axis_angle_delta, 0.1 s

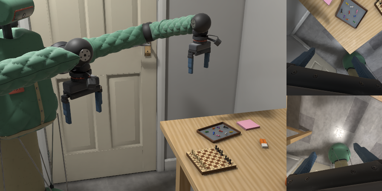R 641 -25 256, 0 0 -100, 0 -100 0, 110. L 617 639 255, 0 0 -100, 0 -100 0, 110. Camera 1473 -570 720, -66 65 -38, 71 71 -1

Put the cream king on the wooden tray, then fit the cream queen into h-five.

right position: 0.0 0.0 0.0
left gripper: 10.4
